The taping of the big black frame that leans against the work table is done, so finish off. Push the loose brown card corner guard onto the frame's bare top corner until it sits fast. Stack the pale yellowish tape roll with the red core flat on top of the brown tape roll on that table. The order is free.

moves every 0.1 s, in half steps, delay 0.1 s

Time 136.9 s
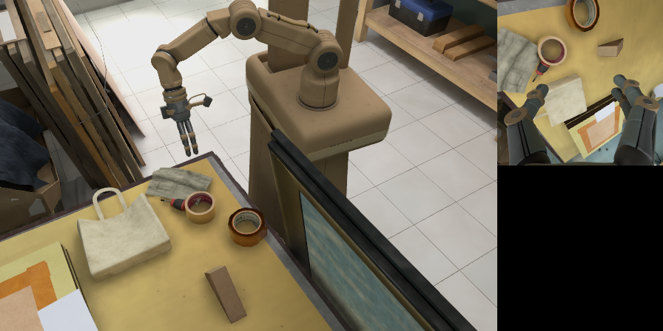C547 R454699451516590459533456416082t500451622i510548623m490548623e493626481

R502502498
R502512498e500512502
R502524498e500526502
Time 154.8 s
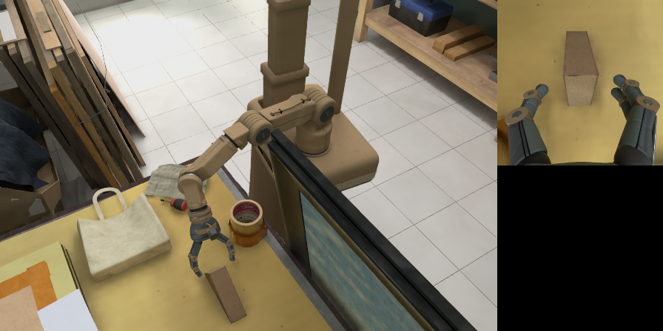C547 R471749391524578443413491452079t500452622i510546623m490546623e498688455

R514532478t500505500i500488500m500488500
R509522483t500506500i500488500m500488500
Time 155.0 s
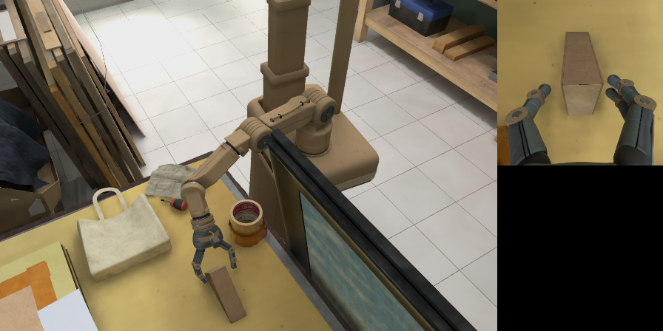C547 R473753388524578443413492452069t500455622i510539623m490539623e498692453

R505510491t500507500i500488500m500488500
Rt500509500i500488500m500488500
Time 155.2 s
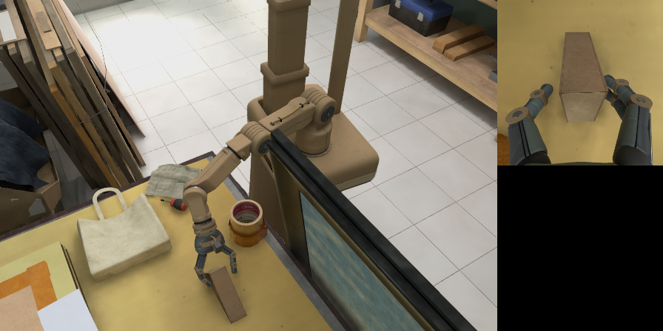C547 R473755386524578443413491452059t500459622i510532623m490532623e499695452

R500500500t500509500i500493500m500495500
Rt500509500i500495500m500495500
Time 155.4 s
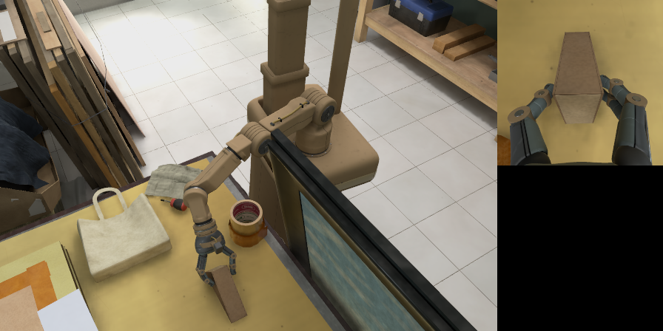C547 R473756386524578443413491452048t500464622i510526623m490525623e499695452

Rt500511500i500496500m500496500
Rt500502499i500496499m500497499
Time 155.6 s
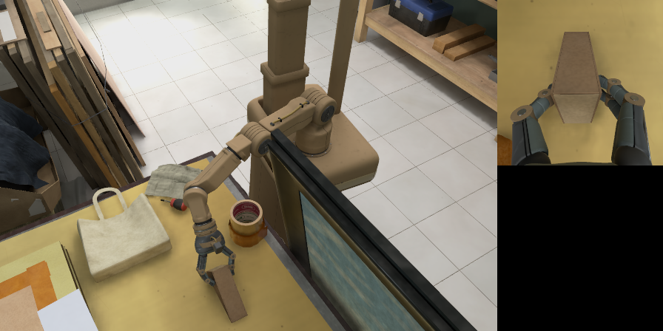C547 R473756386524578443413491452043t500467622i510525623m490524623e499695452

Rt500506499i500491498m500493498
Rt500511497i500487496m500488496
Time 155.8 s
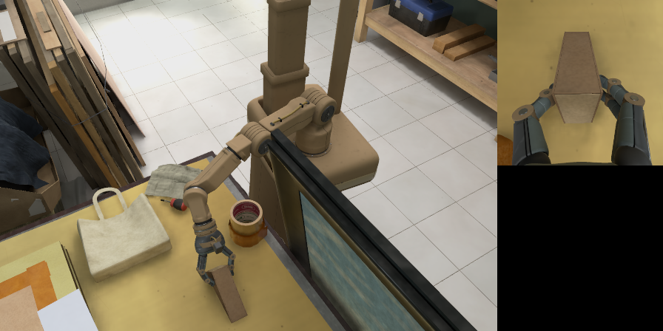C547 R473756386524578443413491452042t500468622i510525623m490524623e499695452

Rt500514497m500490497
Rt500515497i500488497m500490498
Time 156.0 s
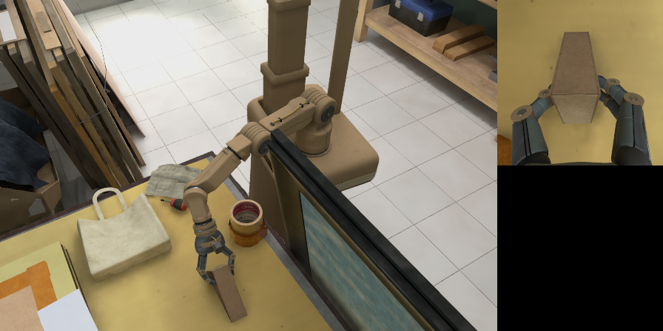C547 R473756386524578443413491452041t500467622i510523623m490522622e499695452

hold
hold
hold
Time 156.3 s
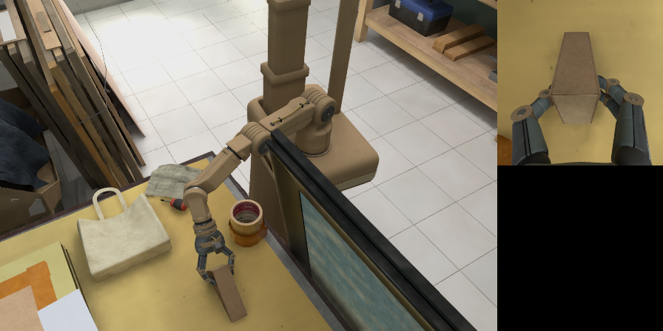C547 R473756386524578443413491452040t500468622i510523623m490522623e499695452

R500496498
R500482498e500482500
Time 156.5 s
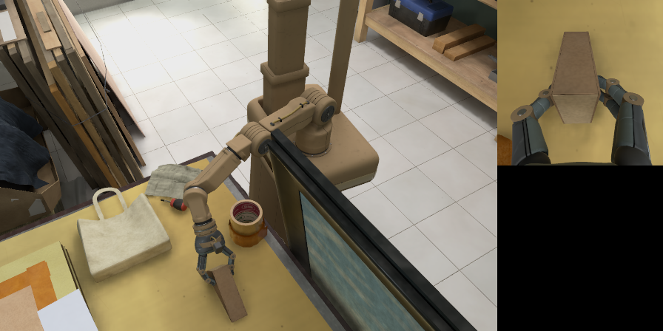C547 R473756386524578443413491452040t500468622i510523623m490522623e499695452

R502466500e500462500
R502456500e500454500
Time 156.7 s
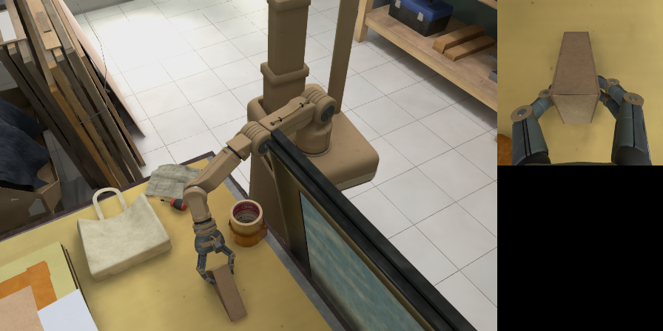C547 R473754386524578443413491452040t500468622i510522623m490522623e499694452

R500452500e500452500
R500452498e500454500
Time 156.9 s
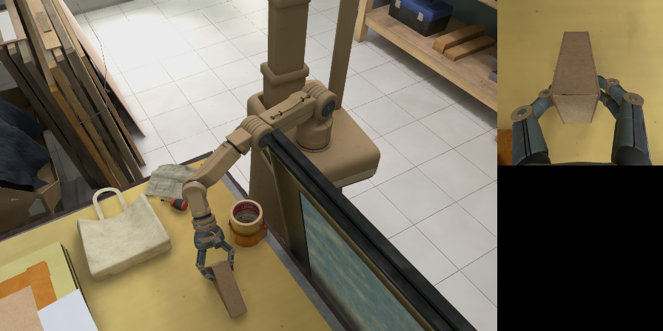C547 R473749386524578443413491452040t500468622i510522623m490522623e499688452

R500462498e500462500
R502480498e500476500
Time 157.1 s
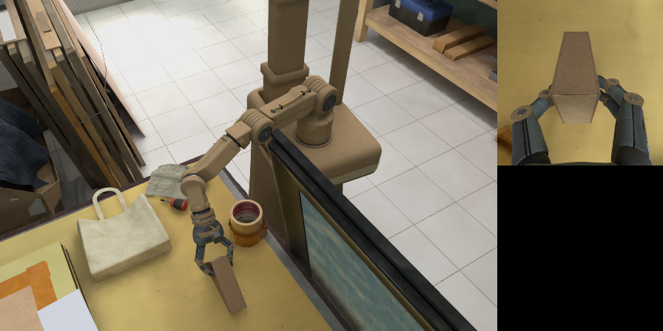C547 R473743386524578443413491452040t500468622i510522623m490522623e499683452

hold
hold
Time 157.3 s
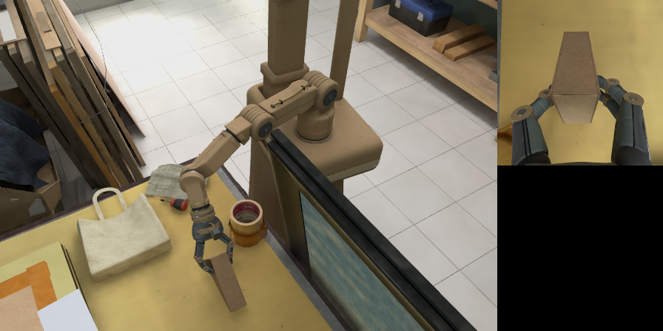C547 R473741386524578443413491452040t500468622i510522623m490522623e499680452

hold
R500498500
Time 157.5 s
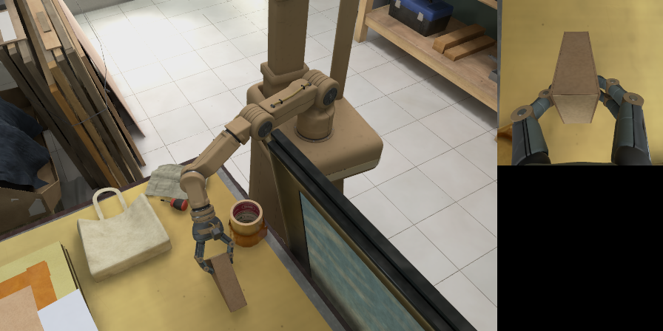C547 R473741386524578443413491452040t500468622i510522623m490522623e499680452

hold
R502490502498500498500
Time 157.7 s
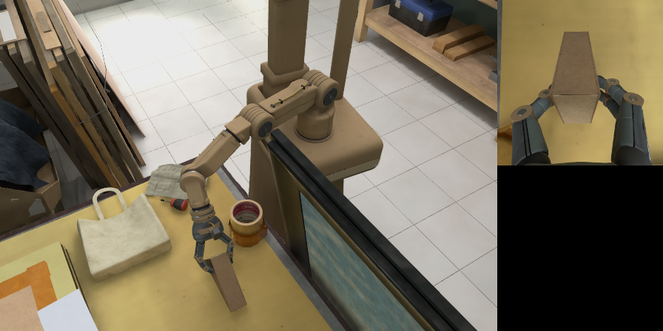C547 R473741387524578443413491452040t500468622i510522623m490522623e499680452

R503476505497500495500
R507454509495500493500
